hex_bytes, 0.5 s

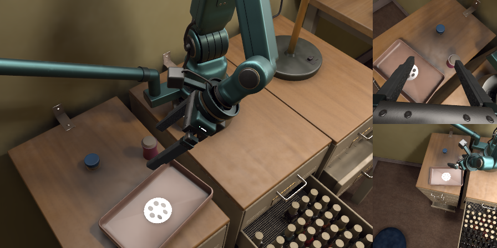R -47 531 399, -63 78 5, 12 4 99, 80. Camera 646, 1 77 64, 100 -1 0

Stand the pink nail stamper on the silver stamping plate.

77197F9044FC8E8ACA000
